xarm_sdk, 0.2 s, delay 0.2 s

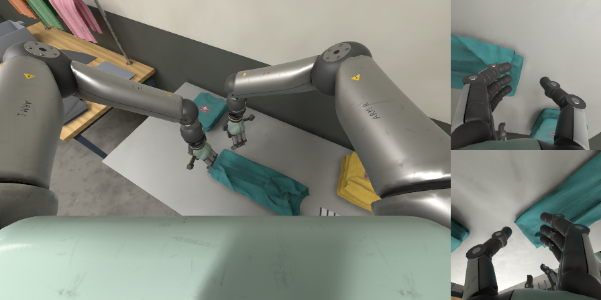R 557 -38 916, -9 1 -100, -87 -49 7, 49, tips 0 -34 145, 23 33 147, 0 33 147, -23 33 147. L 450 99 913, 2 -5 -100, 39 92 -4, 49, tips 0 34 145, 23 -32 147, 0 -32 147, -23 -33 147. Base. Head 0 60. Camera 123 1 1581, 49 0 -87, 0 -100 0
right.set_servo_cartesian([557.0, -37.6, 915.8, 175.9, 3.3, -60.8])
right.set_gripper_position(330)
right.move_thumb(0.0, -34.1, 145.2)
right.move_index(23.0, 32.6, 146.8)
right.move_middle(0.0, 32.5, 146.6)
right.move_ring(-23.0, 32.5, 146.8)
left.set_servo_cartesian([449.9, 99.4, 912.8, -178.0, 2.4, 157.2])
left.set_gripper_position(328)
left.move_thumb(0.0, 34.1, 145.0)
left.move_index(23.0, -32.2, 146.9)
left.move_middle(0.0, -32.3, 147.0)
left.move_ring(-23.0, -32.6, 146.8)
base.move(0.0, 0.0, 0.0)
head.move(0.0, 60.2)

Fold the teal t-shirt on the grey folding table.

right.set_servo_cartesian([550.8, -19.6, 905.5, 175.5, 4.6, -48.2])
right.set_gripper_position(332)
right.move_thumb(0.0, -33.9, 145.2)
right.move_index(23.0, 32.2, 146.8)
right.move_middle(0.0, 32.8, 146.7)
right.move_ring(-23.0, 32.8, 146.9)
left.set_servo_cartesian([449.1, 85.0, 904.6, -177.1, 3.7, 154.0])
left.set_gripper_position(330)
left.move_thumb(0.0, 33.8, 145.0)
left.move_index(23.0, -31.9, 147.0)
left.move_middle(0.0, -32.6, 147.0)
left.move_ring(-23.0, -32.9, 146.8)
base.move(0.1, 0.0, 0.0)
head.move(0.1, 60.0)
